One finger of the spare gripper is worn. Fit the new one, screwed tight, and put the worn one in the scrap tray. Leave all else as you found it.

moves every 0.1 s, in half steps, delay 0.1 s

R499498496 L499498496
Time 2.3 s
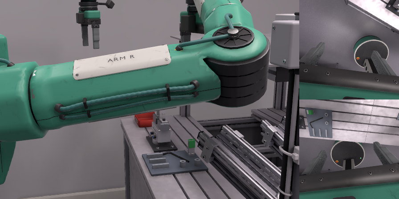C515 R529539470500600499547500411110e529523386 L445538594499600500546501411110e353483577

B500504498
B500513492
B501527485
B502540478
B502551472
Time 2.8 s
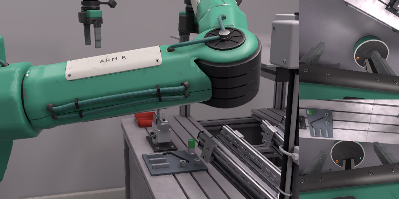C515 R527539472499600500543500410110e523523389 L447538599499600501543501410110e354483587

B502559467
B503564464
B503565463
B503564464
B503559467
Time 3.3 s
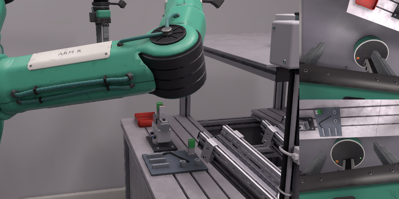C515 R518539485499600499531500405110e504523402 L455538621499600500531501405110e362483619

B502550472
B501540478
B501527485
B501513493
hold
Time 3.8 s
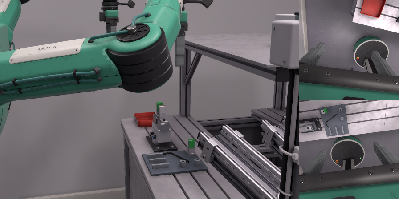C515 R514539493499600499525499403110e494523409 L461538633499600500524500403110e367483637

hold
hold
hold
hold
hold
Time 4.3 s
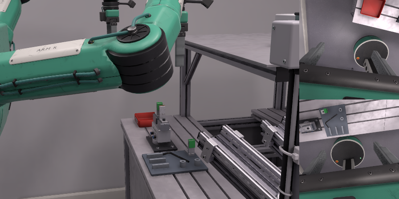C515 R514539492499600499525499403110e495522410 L460538632499600500524500403110e367483637

L499496496
hold
hold
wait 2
L496498499
L490498503500498500500
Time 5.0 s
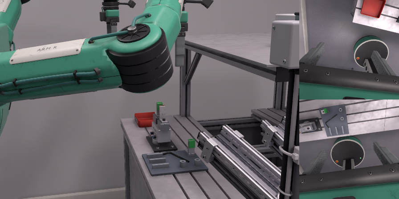C515 R514539492499600499525500403110e495522410 L460538632499600500524501403110e367483637

L486500508500496500500
L479502514499494498500
L474504518499494498500e479510506
L467506522498492499500e472510505
L463508523498492499500e471516506
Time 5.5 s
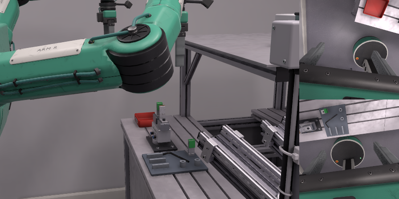C515 R514539492499600499525500403110e495522410 L456539636500600500529500404110e361486638

L459514524498492499500e465524510
L457520524496490499500e464530512
L456524522494490500500e462534514
L455530518494490500500e462540514
L456534514494492500500e462546514
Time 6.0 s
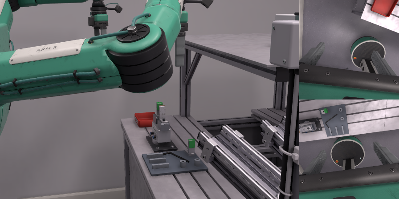C515 R514539492499600499525500403110e495522410 L445545643501600495537495407110e350495642

L459540509492492500500e467554515
L464546504490494501500e473558516
L469550494489496499500e475562515
L477552485489498499500e481566515
L485554477489500499500e492572517
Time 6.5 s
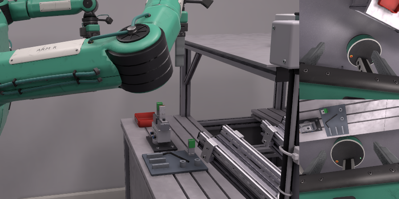C515 R514539492499600499525500403110e495522410 L436558644503599486542486410110e341511646

L493556469489504499500e498578517
L502554460489506499500e513580517
L510550452490510501500e526582518
L518546443492512500500e534582520
L524542437492514500500
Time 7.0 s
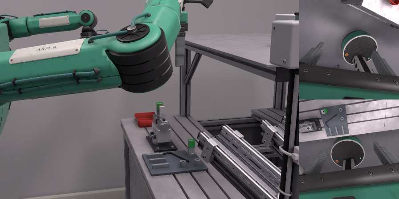C515 R514539492499600499525500403110e495523410 L437571635503597477537478410110e344530650

L531534431495516497500
Re501502502 L534530426498520499500e559562511
L535520424499520498500e565550509
L537512423501522498500e572538507
L535510424503522497500e573536503
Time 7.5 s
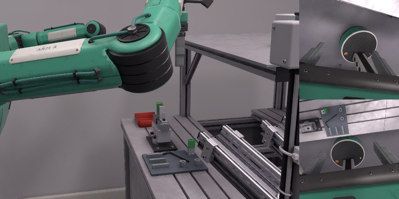C515 R514539492499600499525499403110e495523410 L446579618500596474522474406110e358544652

L534502426505522496500e577526500
L530498429505522496500e574512498
L527494432510522497500e574502498
L524492437512522497500e575498494
L521490442512520497500e569490494
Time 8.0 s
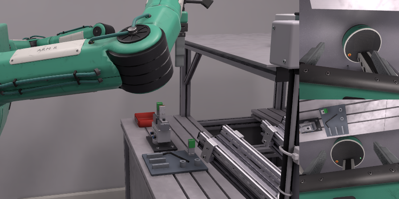C515 R514539492499600499525499403110e495523410 L454580600497598480502480402110e377547652

L519490447512518497500e562484493
L516488452511516495500e559484490
L511486458511516495500e551480490
L509488464512514497500e545482492
L508490469512512497500e543480490
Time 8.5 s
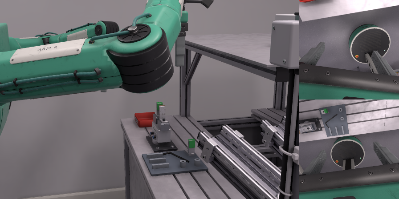C515 R514539492499600499525500403110e495523410 L459578588498600491486491401110e391542650

L505490474510510497500e539484489
L503490481510508497500e529480492
L502492485508506498500e523484494
L501492489506506498500
L500498492
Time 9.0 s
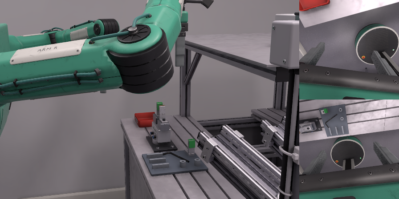C515 R514539492499600499525500403110e495523410 L461576583500600499479499402110e397538648

hold
hold
hold
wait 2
L497496497
hold
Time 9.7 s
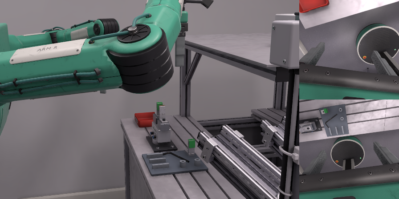C515 R514539492499600499525500403110e495523410 L461576582500600500477500403110e398538648

L497496497
hold
hold
R490516470500510500500e490494463 L520496474
R479536437500520500500e473482418 L544494449
R474554405502528499500e453468382 L568492421
